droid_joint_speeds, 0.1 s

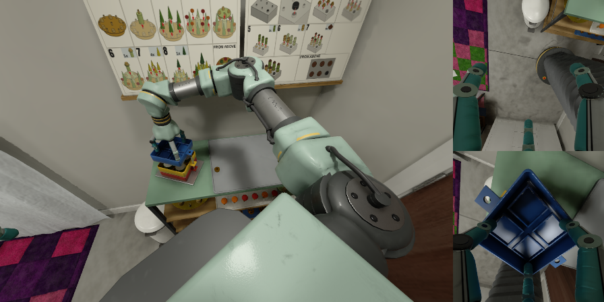R joints 97 28 -106 86 -111 91 -21, 562 -147 162, 3 1 -100, -63 -78 -2, 114, tips 0 -66 147, 57 33 149, -55 31 150. L joints 112 61 -86 124 -114 128 -59, 369 289 336, 0 0 -100, 19 -98 0, 142, tips 0 82 147, 71 -41 147, -71 -41 147. Torso joints 401. Base. Head -39 48. Camera 88 -49 634, 52 -42 -75, -63 -78 0

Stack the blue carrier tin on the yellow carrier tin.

[-0.03, -0.03, -0.04, 0.03, -0.10, -0.05, 0.11, 0.00, 0.000, 0.015, 0.006, 0.000, 0.000, 0.000, 0.000, 0.000, 0.000, 0.00, 0.00, 0.00, 0.00, 0.00, 0.00, 0.00, 0.00, 0.000, 0.000, 0.000, 0.000, 0.000, 0.000, 0.000, 0.000, 0.000, 0.000, 0.000, 0.000, 0.00, 0.00, 0.00]
